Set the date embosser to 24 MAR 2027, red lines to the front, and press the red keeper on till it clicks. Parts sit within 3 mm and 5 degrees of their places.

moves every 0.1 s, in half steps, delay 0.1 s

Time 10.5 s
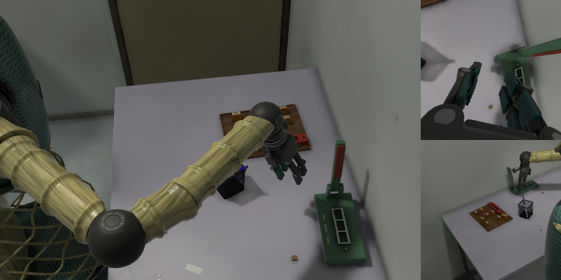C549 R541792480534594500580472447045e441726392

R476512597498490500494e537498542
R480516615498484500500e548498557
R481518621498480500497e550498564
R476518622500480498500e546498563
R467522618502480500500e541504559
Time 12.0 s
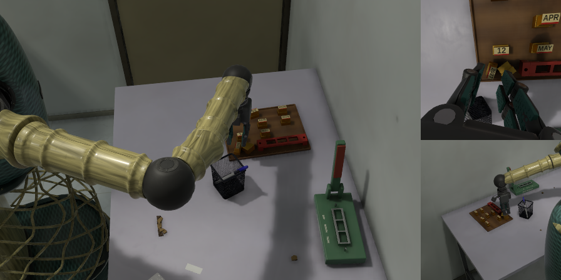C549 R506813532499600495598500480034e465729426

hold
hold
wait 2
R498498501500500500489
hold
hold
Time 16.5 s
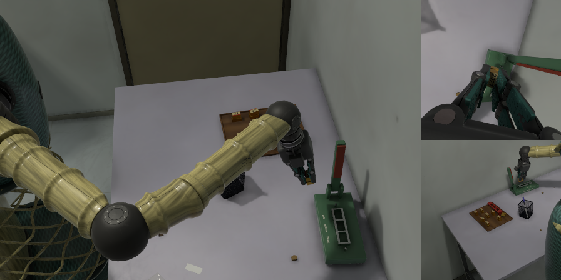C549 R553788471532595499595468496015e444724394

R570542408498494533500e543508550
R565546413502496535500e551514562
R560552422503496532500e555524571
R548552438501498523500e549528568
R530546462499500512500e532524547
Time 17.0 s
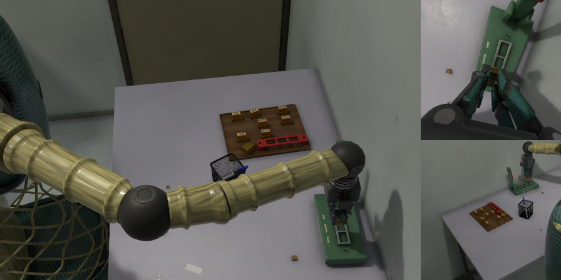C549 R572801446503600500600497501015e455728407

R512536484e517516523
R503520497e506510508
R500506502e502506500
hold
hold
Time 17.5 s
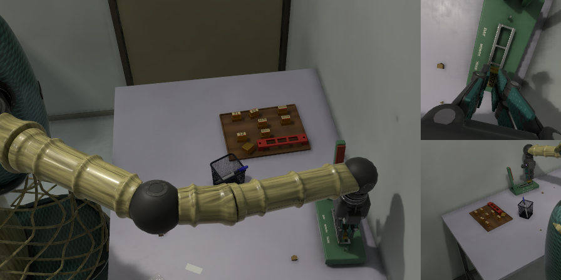C549 R575808443500600500600500501015e459733414

hold
hold
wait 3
R502504500500498500500
R504510499
R504514501
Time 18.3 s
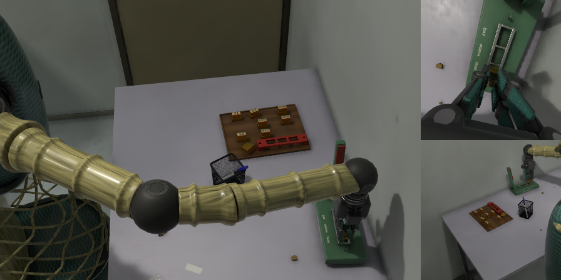C549 R575809442500600500600500501015e459733414

R501512502
R500512500
R500512500
R500514502
R500512502
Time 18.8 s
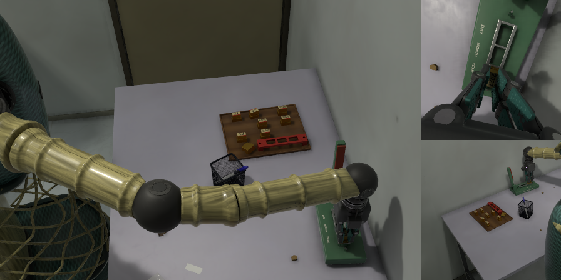C549 R576813442500600500600500501015e460735416

R498506501
R498502501
hold
hold
R498502501500498500519
hold
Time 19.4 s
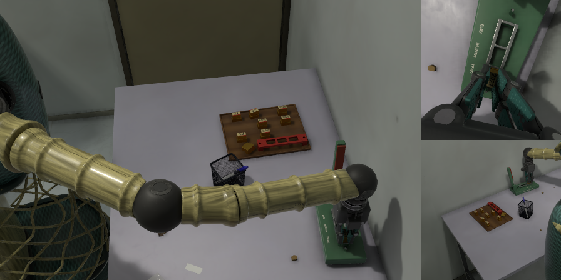C549 R576815443500600500600500502015e460735416

R500502500
hold
hold
R498498501
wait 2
R497480505500502498500
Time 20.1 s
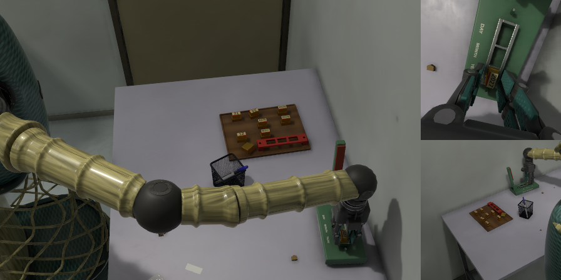C549 R576815442500600500600500502034e460735416

R491460512499502496503
R476444531497506485500e469474451
R462436555498510475504e453472431
R450440570498514467500e446470427
R443450583501520461500e448480434
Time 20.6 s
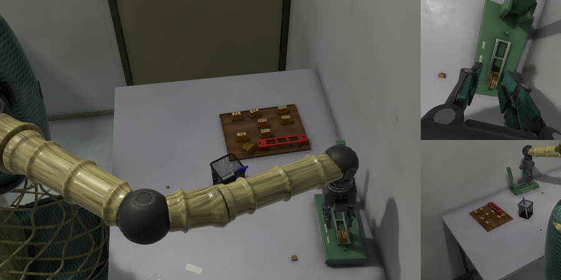C549 R570803451515599498599485496040e454730406

R436460593506524466505e459486451
R430468600512526478500e474492471
R427476604515528489503e490494489
R425484605516528500500e506494508
R424490607517526504500e513494515
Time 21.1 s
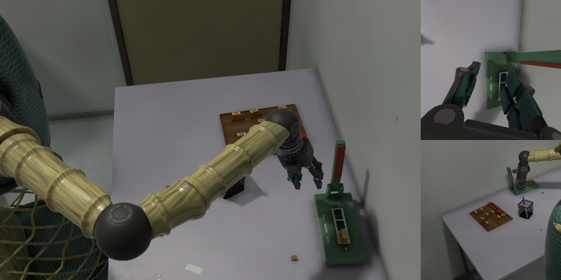C549 R551794478536593499589465471049e445726395

R426494608516526504500e518496521
R424500607515528506500e524498528
R424508609515528508500e528496536
R424518607508528518500e543494558
R423526605496530534500e563492589
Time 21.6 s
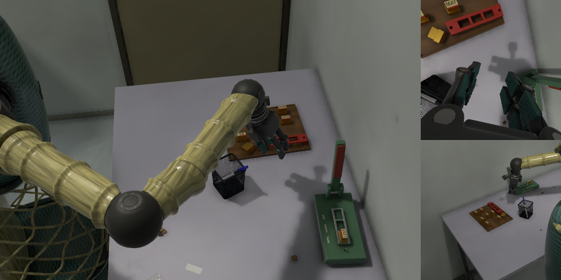C549 R530794507532595503579475444049e450725401

R426540601485530544500e573496615
R430560594476524548500e573508629
R445568573478516540500e559522613
R469570544486510525500
R487558518493504513500
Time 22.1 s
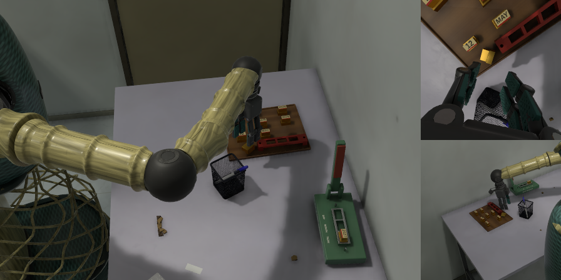C549 R513808529497599484571491430049e467726429

R495534505
R499512506
R500502502
hold
hold
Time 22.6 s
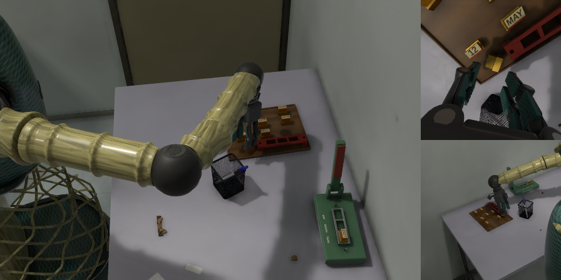C549 R512815531493598482571492430049e469728435

hold
hold
R500512498500500500490
R501526494e499516496
R503534497e500524498
R502534499e501516502
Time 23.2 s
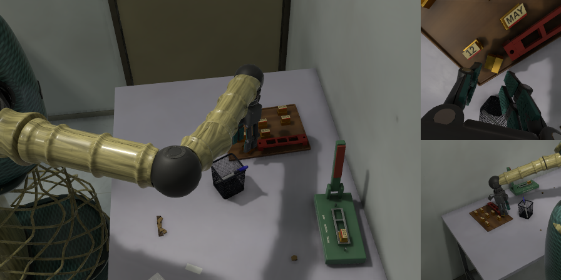C549 R512818530493598482571492430038e469730434

R500526502e501512502
R498518501e501512502
R498510500e500502500
hold
hold
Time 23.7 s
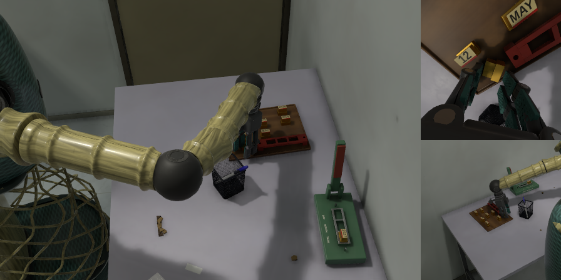C549 R512824530493598482571492430039e470733435

hold
R500498502500500500461
hold
hold
R500500500
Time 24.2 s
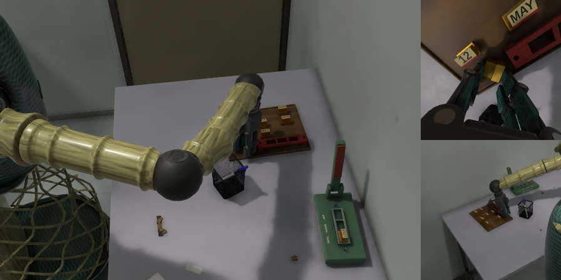C549 R512824530493598482571492430029e470733435

R500498500
R500486500
R500468500
R509450496503502497500
R524442487507502489500e487478470
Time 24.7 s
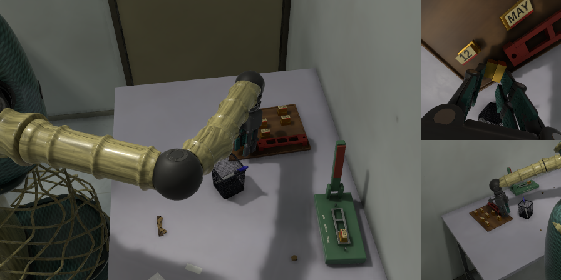C549 R512821530493598482571492430029e469731435

R553450470520506468500e468488428
R576464451531514450500e449498395
R583470430533522448500e441506389
R578478416527528457500e442514401
R566486405519532474500e449510422
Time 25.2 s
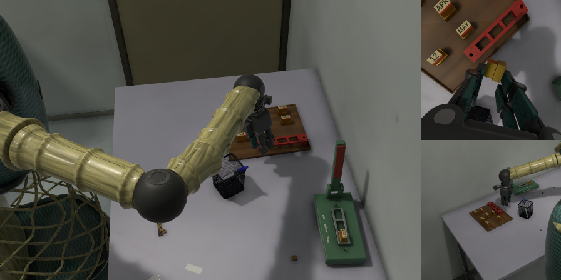C549 R525810522519598498562487422029e460729415

R551492391511532490500e454508435
R533500382507534498500e455508440
R513512380503534505500e458508446
R493522387496534526500e475504469
R479534400492532551500
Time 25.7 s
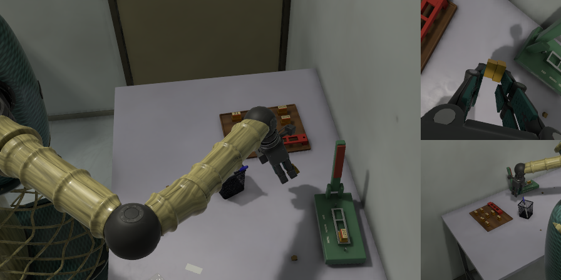C549 R539809489533594501530491405029e447731397

R472546419489524563500
R470556437489518561500
R478552464492510539500e525518531
R491540487496502517500e514520518
R496526499
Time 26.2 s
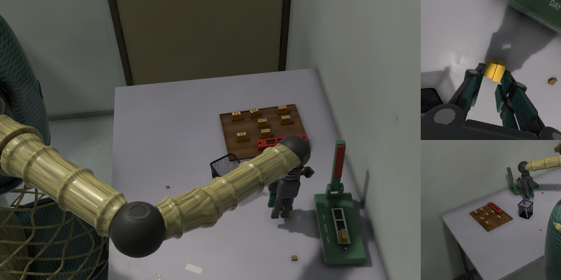C549 R534821469488599492513493401029e450734401

R497512503
hold
hold
hold
R500504500500500500523
hold
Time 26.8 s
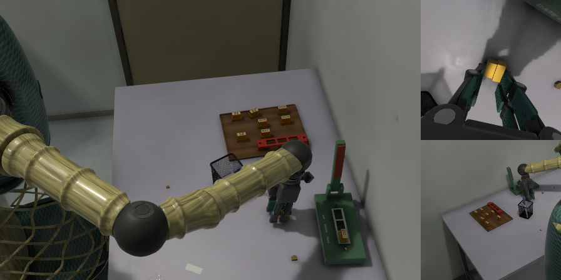C549 R533825468484598490514493401029e451736403

hold
hold
hold
hold
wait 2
R498484501
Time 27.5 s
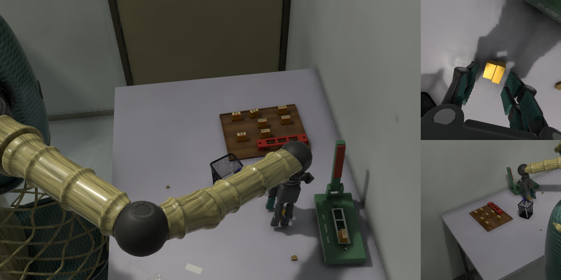C549 R533826468484598490514493401052e451736403

R500472502498504500500
R501472504495518495500
R502482509492536492500
R502490509488548489500e501496502
R504492507487554486500e501498502
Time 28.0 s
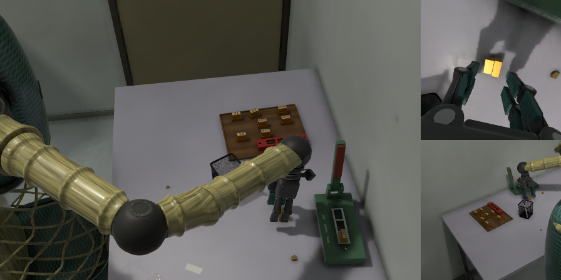C549 R533822469485598490504490401052e451733402

R505492505487556485500e500498500
R502490507487556485500e501492502
R502494509490556483500e501492502
R504494507490556483500e501498502
R502492507490556483500
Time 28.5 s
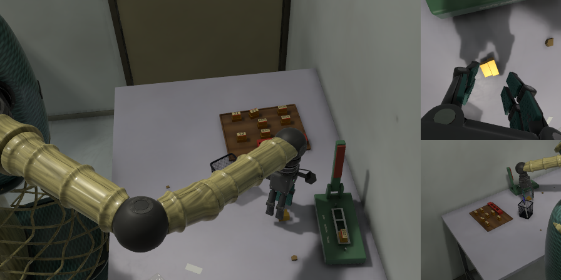C549 R534820471493598484447482417052e452732403

R502494507490556481500
R502494509493556480500
R504494507495556480500e500502500
R504492507495552480500
R502494507494548482500
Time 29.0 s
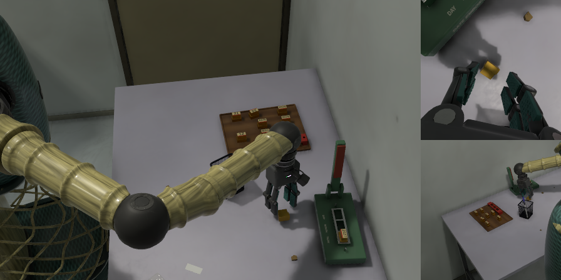C549 R536818472500598478410491458052e452731404

R502496511497536487500
R502496509498522491500
R503498505499510496500
hold
hold
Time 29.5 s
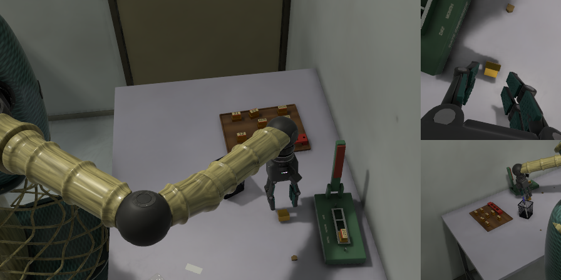C549 R537817474504597475401500486052e453730405

hold
R499512496498500500489
R500526492496500501500e505516505
R500532492496500501500
R500532492496500501500
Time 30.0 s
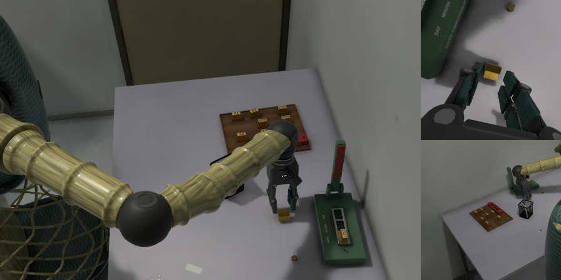C549 R537820473503596473401499486041e454732406

R500526492
R501516496
R500508498
hold
hold
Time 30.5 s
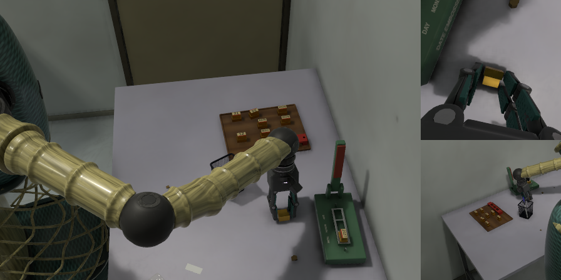C549 R537826471503596472401499486041e455734407

R498500501500500500460
hold
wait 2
R500500500
hold
R500494500
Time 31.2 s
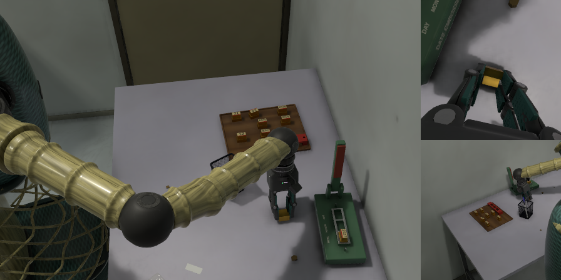C549 R537826471503596472401499486031e454734407

R500482500
R500466500502500499500
R498454500507500498500
R497458495519504498500e474498465
R499480494538506497500e456512444
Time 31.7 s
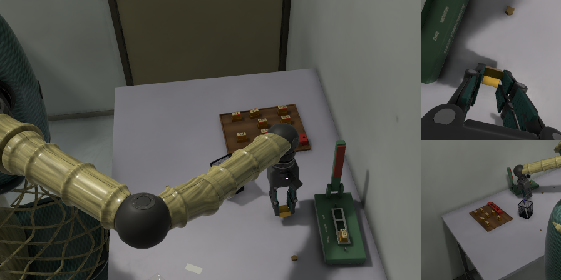C549 R537819471504597476401501486031e453731404

R500496492553508494500e443522430
R499500494559510496500e440526432
R499498496559510496500
R499498498559508496500
R499496496558508498500
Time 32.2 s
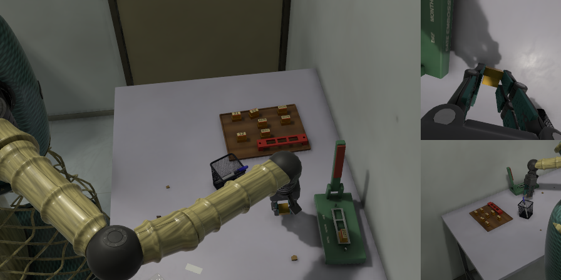C549 R537818470507597524400508497031e439736389

R499496494558508500500
R501498494560508500500
R499498494560508500500
R499496496559506502500
R499496494559506502500e477536486
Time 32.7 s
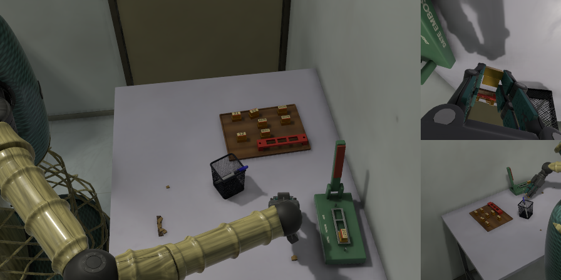C549 R537817468510571570401506508031e427742379

R502508492551506502500
R500524492541504502500
R501530496527502500500
R500532500512502501500
R498522501
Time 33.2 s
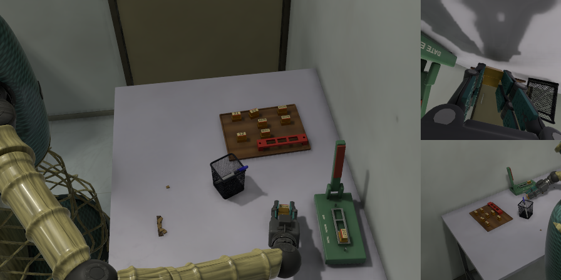C549 R537823466512541590401500513031e425751378

R497512503
hold
hold
R497500503500500500515
R497500503
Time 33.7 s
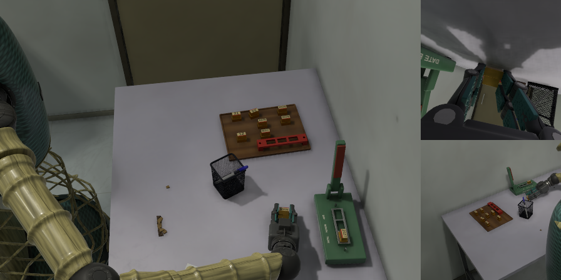C549 R537825466512541590401500513031e426752378

hold
hold
hold
hold
hold
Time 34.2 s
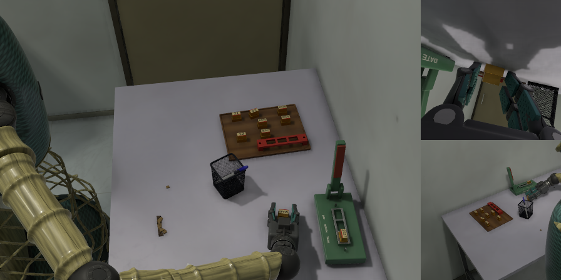C549 R537825466512541590401500513046e426752378

hold
hold
R501502496
hold
hold
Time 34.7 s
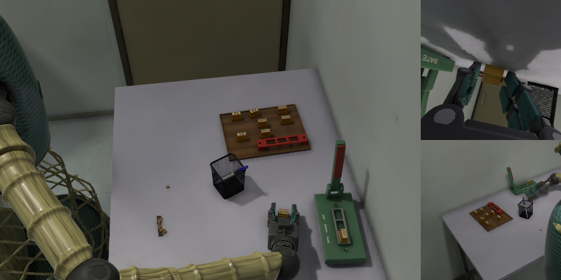C549 R537825466512541591401500513046e426753379

hold
R500488500
R500474500498500500500
R500456500495498495500
R498452501490494491496
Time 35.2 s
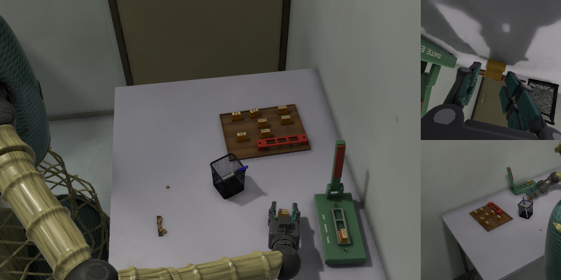C549 R537823466512541591401500513046e426752378

R499462506478486480500e495484495
R499480506466480469500e500488498
R499490506461476466500
R499490504459472467495
R499490506458470469500
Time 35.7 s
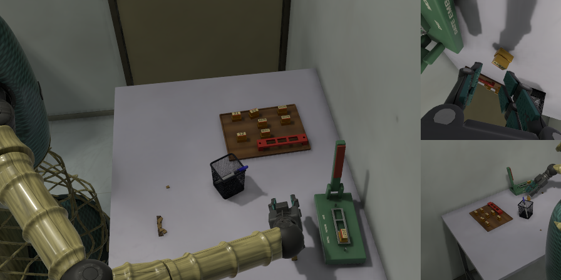C549 R537815466510558581403523496042e424747377

R501492506460468470500
R501492506461466474500
R501492506461464476497
R499494506462460478500e522492518
R499494504461458482500
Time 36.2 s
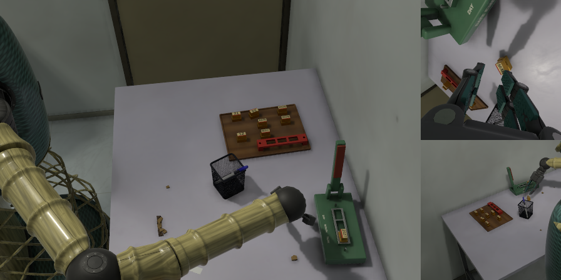C549 R537813467507584554422539451034e429741380

R501496502463458485500
R503498503462458487500
R501498504464456489500
R500496508463454493500e537496536
R500500510464454497500e540496539
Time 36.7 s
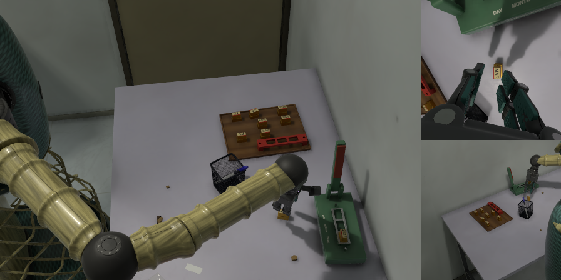C549 R538811468503597525456524413034e437738386

R500506510466456498500e538490538
R500512508473464500500e531492532
R499518504481476502500e521498524
R500518502489488502500e511502513
R498512501e505502505
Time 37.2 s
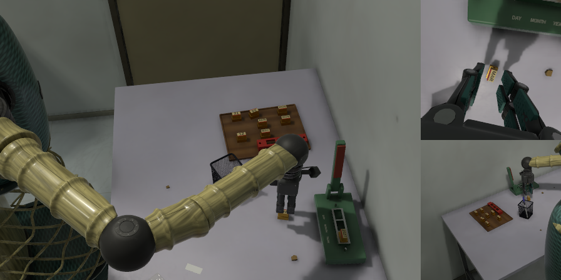C549 R538814469501600502485502401034e445737395

R498504501e501506502
Re500506500
hold
hold
hold
hold
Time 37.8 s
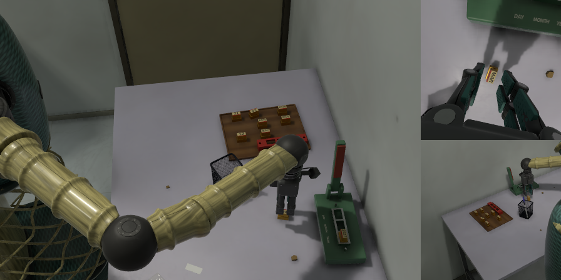C549 R538816469500600500487500401034e446738395

R499498504
R499496504
R497496503
hold
hold
hold
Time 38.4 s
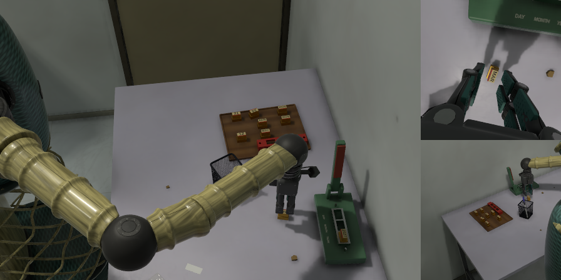C549 R538815470500600500487500401034e446738395

R500508498500504500491
R501518494500508500500
R501530494500508500500
R501536496
R500528498
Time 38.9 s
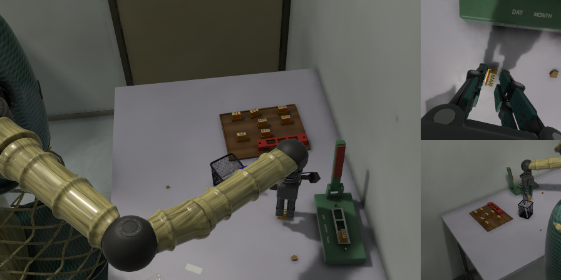C549 R538819469500600500483500401025e446739396

R498516500
R498506501
hold
hold
hold
R500498500500500500475
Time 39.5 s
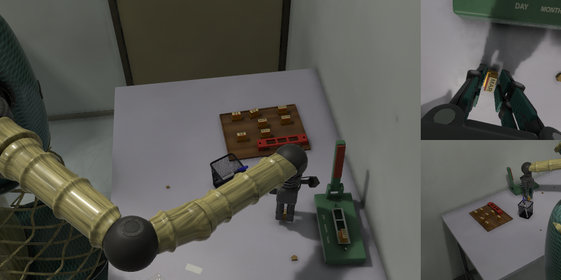C549 R538824468500600500482500402025e446740396

hold
hold
hold
R500490502
R500476502
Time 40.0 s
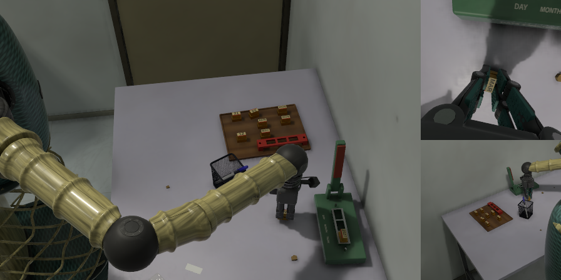C549 R538824468500600500482500402015e446740396

R502458500499496494500
R509444496498486483500
R520440493495470472500e478486474
R531450489488452464500e474494471
R541460485484438465500e479492478
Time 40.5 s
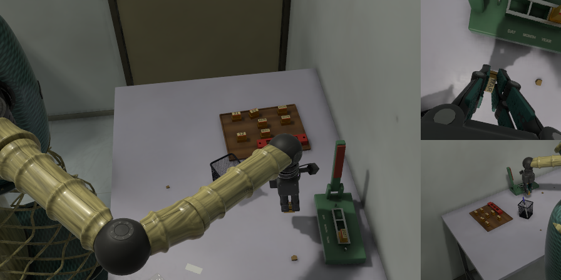C549 R542811467516599498499498400015e443736392

R546466482481430477500e490494489
R550474481476426488500
R552478480474426496500
R554482480473426500500
R554486480475426502500e523494524
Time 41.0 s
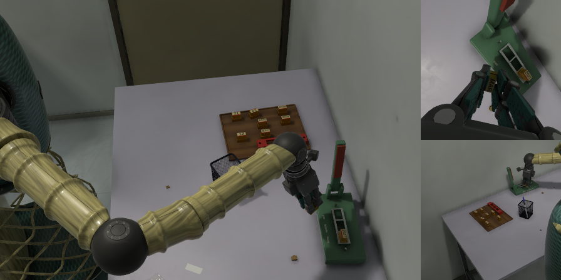C549 R556804462532595497561477424015e442734391

R552490480476426506500e526498529
R550496479480428516500e532496539
R547502483486434525500e546502557
R545508484491442535500
R538518487497454538500
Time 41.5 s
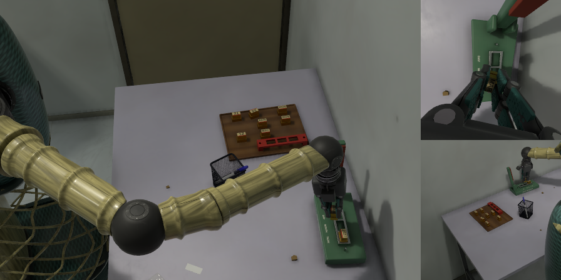C549 R570803456518598499597482483015e451733402

R527528492500472527500
R515532496499486514500
R505520497
R500508500
R498500501
